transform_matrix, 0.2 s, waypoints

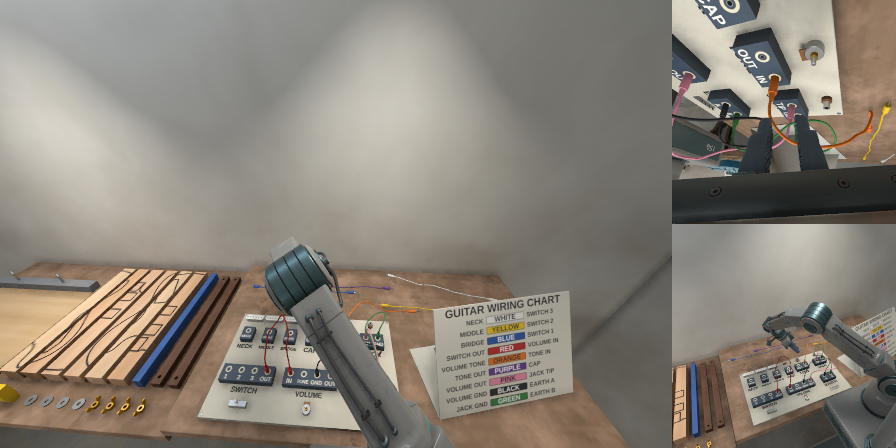R 503 194 130, -31 -58 -75, 95 -27 -18, 21. Base. Camera 13 155 769, 85 5 -53, 6 -100 0
matrix: 0.101 0.947 -0.306 0.503 0.768 -0.270 -0.581 0.194 -0.633 -0.176 -0.754 0.130; gripper: 0.021
base: 0.000 0.000 0.000

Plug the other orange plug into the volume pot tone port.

matrix: -0.069 0.952 -0.298 0.509 0.794 -0.129 -0.595 0.184 -0.604 -0.278 -0.747 0.144
